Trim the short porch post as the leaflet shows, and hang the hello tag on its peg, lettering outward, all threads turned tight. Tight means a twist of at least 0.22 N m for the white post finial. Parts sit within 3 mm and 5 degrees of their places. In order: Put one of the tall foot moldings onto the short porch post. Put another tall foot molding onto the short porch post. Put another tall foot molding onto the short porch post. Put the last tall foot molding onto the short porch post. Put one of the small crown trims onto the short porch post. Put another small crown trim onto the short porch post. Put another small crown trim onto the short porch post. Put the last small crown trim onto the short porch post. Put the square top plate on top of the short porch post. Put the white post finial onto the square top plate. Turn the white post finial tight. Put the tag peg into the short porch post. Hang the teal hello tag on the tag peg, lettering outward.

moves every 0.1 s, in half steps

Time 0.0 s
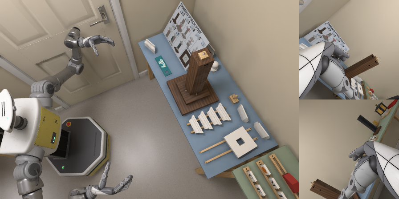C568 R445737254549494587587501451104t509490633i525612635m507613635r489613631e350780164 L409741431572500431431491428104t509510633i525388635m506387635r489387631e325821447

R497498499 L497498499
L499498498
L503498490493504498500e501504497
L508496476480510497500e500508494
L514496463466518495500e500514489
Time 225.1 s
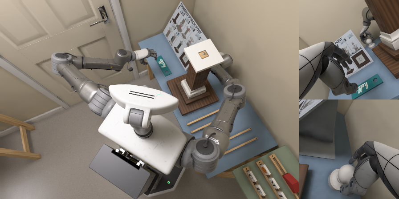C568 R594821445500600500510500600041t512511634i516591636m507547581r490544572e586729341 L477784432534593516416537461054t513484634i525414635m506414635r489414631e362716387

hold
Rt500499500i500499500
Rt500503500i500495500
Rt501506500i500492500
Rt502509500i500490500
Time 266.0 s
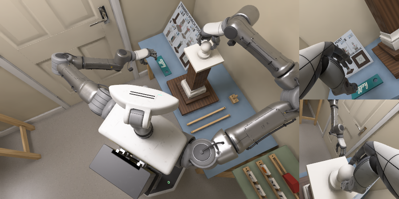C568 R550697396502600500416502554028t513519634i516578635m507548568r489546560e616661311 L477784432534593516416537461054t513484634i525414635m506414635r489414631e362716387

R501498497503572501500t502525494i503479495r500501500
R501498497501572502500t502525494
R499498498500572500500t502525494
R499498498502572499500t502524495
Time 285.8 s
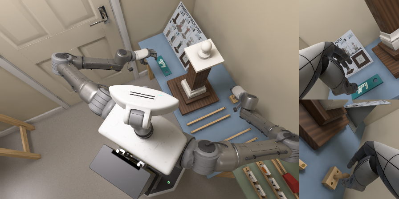C568 R621817379531594514458500591017t515527634i516574635m506547581r489543571e629717280 L477784432534593516416537461054t513484634i525414635m506414635r489414631e362716387

R514540503
R510528503
R505516502
R502508499
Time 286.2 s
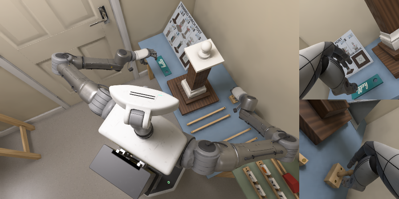C568 R623823380531594514458500591017t515527634i516574635m506547581r489543571e627723280 L477784432534593516416537461054t513484634i525414635m506414635r489414631e362716387

hold
hold
Rt500502500i500499500m500500499
Rt501505500i500495500
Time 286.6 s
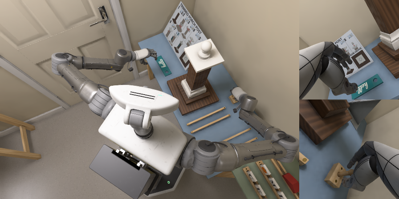C568 R623823380531594514458500591016t515528634i516574635m506547581r489543571e627724280 L477784432534593516416537461054t513484634i525414635m506414635r489414631e362716387

hold
Rt501504500i500495500
Rt500504500i500495500
Ri500495500
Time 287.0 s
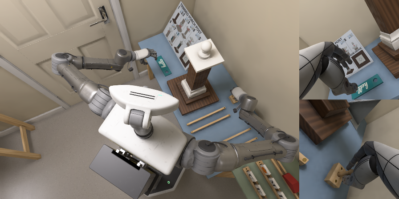C568 R623823380531594514458500591007t516534634i517567636m507547580r489543571e627724280 L477784432534593516416537461054t513484634i525414635m506414635r489414631e362716387

Rt500504500i500495500
Rt501504500i501495500
Rt501504500
Rt500501500
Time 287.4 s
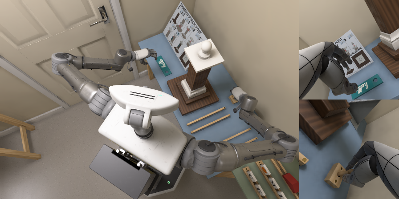C568 R623823380531594514458500591002t516537634i517563636m506547580r489543571e627724280 L477784432534593516416537461054t513484634i525414635m506414635r489414631e362716387

Rt501505498i501493497m500500499r500500499
Rt501511496i502488495m500500496r500500497
Rt501514495i502487495
Rt501514496m500500497r500500497
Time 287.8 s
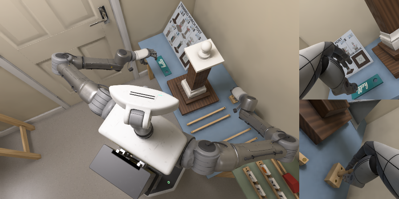C568 R623823380531594514458500591000t517538634i518561635m507547576r489543568e627724280 L477784432534593516416537461054t513484634i525414635m506414635r489414631e362716387

Rt501513496m500500497r500500497
Rt501513496m500500497r500500497
Rt501513496m500500497r500501497
R499496498t501513496m500500497r500501497
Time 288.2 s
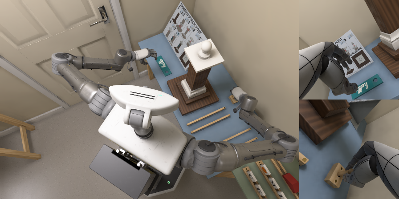C568 R623823380531594514458500591000t517538634i518561635m507547573r489544565e627724280 L477784432534593516416537461054t513484634i525414635m506414635r489414631e362716387

R499488498
R499478498t501513496m500500497r500501497
R495462498
R488448496503498501500t501513496m500501497r500501498
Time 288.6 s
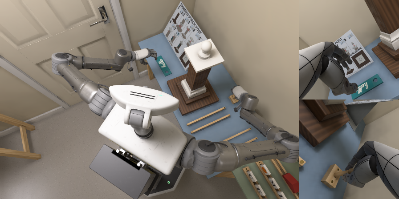C568 R623819380531594515458500591000t517538634i518561635m507548570r489545561e628720280 L477784432534593516416537461054t513484634i525414635m506414635r489414631e362716387

R466438489512492498500e510476469
R440438482519488495500
R414440474529488492500
R393442469536488487500
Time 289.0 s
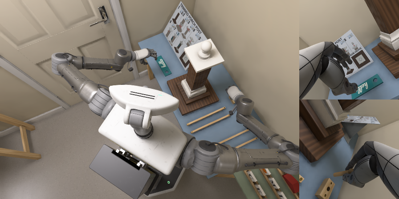C568 R608804377534588532451488586000t517538634i518561635m507549568r489546561e629720268 L477784432534593516416537461054t513484634i525414635m506414635r489414631e362716387

R384442464537490480500
R384442464538492475500
R383442466538498471500e466576459
R381442467538502469500e462580482
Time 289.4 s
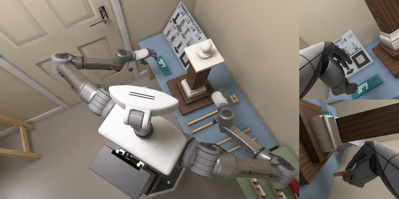C568 R584790370548569555444476579000t517538634i518561635m507549568r489546561e623735255 L477784432534593516416537461054t513484634i525414635m506414635r489414631e362716387

R382440469536506465500
R383440471535508462500
R386438474534512458500
R388440479531514457500e414612551
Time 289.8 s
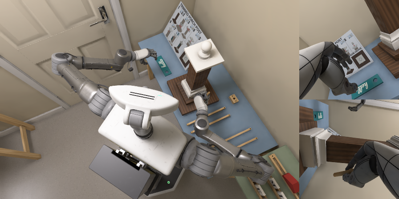C568 R561776365567538564442473577000t517538634i518561635m507549568r489546561e611755257 L477784432534593516416537461054t513484634i525414635m506414635r489414631e362716387

R389440488527516456500e400608569
R390438496523518453500e387600580
R391434504521522452500e376588592
R395432515518524451500e373570600
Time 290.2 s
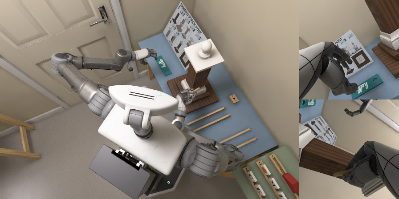C568 R542764365581507559444479580000t517538634i518561635m507549568r489546561e588776273 L477784432534593516416537461054t513484634i525414635m506414635r489414631e362716388

R403432531513524453500e377548605
R412434545506524457500e384526607
R428436558499524462500e396508604
R446442567495522468500e412494596
